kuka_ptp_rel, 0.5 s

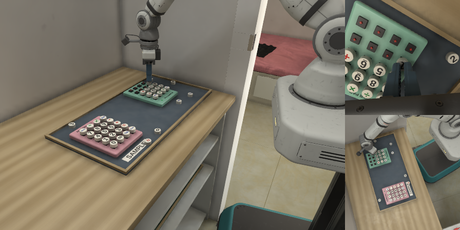R joints 18 52 89 1 40 141, 632 -170 61, -1 0 -100, 36 -93 0, 5. Torso joints 540. Base. Camera 278 765 482, 22 -83 -51, -96 -28 4

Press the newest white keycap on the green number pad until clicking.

PTP_REL {A1 -0.06, A2 3.23, A3 -1.26, A4 0.01, A5 -1.79, A6 0.03}
GRIP(7.7)
